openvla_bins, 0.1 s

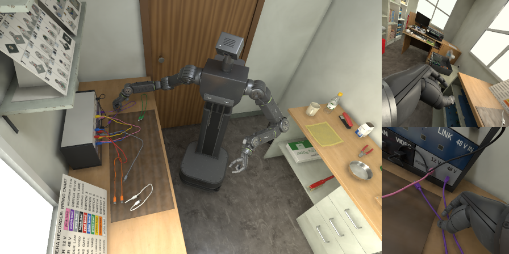R -566 -129 1708, -5 81 59, -99 3 -13, 4, tips 13 27 104, 13 51 105, 5 37 61, -8 35 52, -18 33 49. L 236 237 1243, -89 46 1, -39 -78 48, 13, tips 13 -21 104, 13 -57 105, 5 -36 63, -8 -34 55, -18 -33 50. Base. Camera 1282, 8 -65 -76

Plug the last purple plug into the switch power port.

127 128 128 125 138 139 19 128 128 128 128 128 128 128 128 128 128 128 128 128 128 128 128 128 128 128 128 128 42 128 128 128 128 128 128 128 128 128 128 128 128 128 128 128 128 128 128
